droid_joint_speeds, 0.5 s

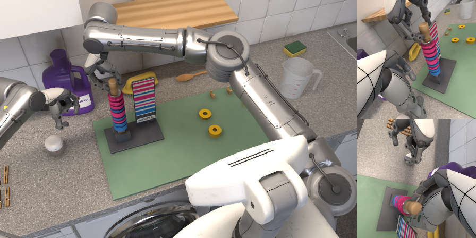R joints 109 18 -83 59 107 -81 -1, 695 84 302, -17 -44 -88, 43 77 -46, 27, tips 15 28 134, 26 70 135, 6 72 135, -11 46 61. L joints 71 72 -57 104 106 -58 7, 654 235 245, -18 -19 -97, -72 69 0, 23, tips 15 -23 122, 17 -78 124, 7 -48 80, -11 -44 71. Torso joints 796. Camera -78 221 1054, 57 -28 -77, -41 -91 3

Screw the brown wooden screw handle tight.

[0.15, 0.01, -0.36, 0.02, 0.12, -0.06, 2.06, 0.89, 0.002, 0.010, -0.002, -0.001, -0.006, -0.002, 0.000, -0.004, -0.002, 0.000, 0.000, 0.000, 0.00, 0.00, 0.00, 0.00, 0.00, 0.00, 0.00, 0.78, 0.000, 0.000, 0.000, 0.000, 0.000, 0.000, 0.000, 0.000, 0.000, 0.000, 0.000, 0.000, 0.002]
